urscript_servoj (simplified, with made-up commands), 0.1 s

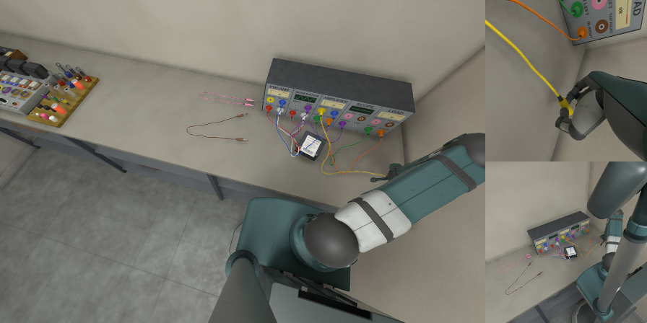R joints 46 66 96 -28 -47, 475 -451 899, -12 -51 -85, 98 -18 -2, 3, tips 17 34 106, 19 59 108, 6 45 62. Torso joints 827. Base. Camera -2 188 1756, 40 11 -91, 26 -96 0
servoj([0.8035, 1.1528, 1.6805, -0.4939, -0.8147])
rq_move(247)
set_thumb([0.017, 0.034, 0.106])
set_index([0.019, 0.059, 0.108])
set_middle([0.006, 0.045, 0.062])
set_torso([0.827])
set_base([0.000, 0.000, 0.0000])

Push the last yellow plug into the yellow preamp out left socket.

servoj([0.7319, 1.0656, 1.7702, -0.4664, -0.8613])
rq_move(255)
set_thumb([0.018, 0.039, 0.104])
set_index([0.020, 0.051, 0.104])
set_middle([0.006, 0.045, 0.063])
